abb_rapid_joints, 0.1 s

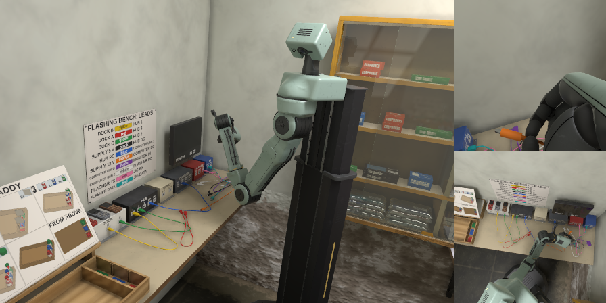R joints 78 23 127 -44 -107 82, 52 -565 298, 5 -67 -74, -100 -8 0, 0, tips 22 46 129, 25 63 131, 8 53 80, -13 50 71. Torso joints 604. Base. Camera 895 952 817, -47 -82 -31, -88 47 7
MoveAbsJ [78.0,22.8,127.4,-44.3,-106.8,81.5], vmax, fine, tool0;
g_MoveTo 0.0;
Set_thumb [22.2,45.5,129.0];
Set_index [25.5,63.2,130.6];
Set_middle [8.4,52.7,80.3];
Set_ring [-13.4,50.0,71.3];
Set_torso [603.7];
Set_base [0.0,0.0,0.0];

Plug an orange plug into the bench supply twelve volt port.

MoveAbsJ [72.0,21.5,127.3,-44.9,-108.0,81.7], vmax, fine, tool0;
Set_thumb [22.9,49.6,126.9];
Set_index [25.5,60.3,128.7];
Set_middle [8.4,53.5,79.3];
Set_ring [-13.4,50.7,70.3];
Set_base [0.3,0.0,0.0];
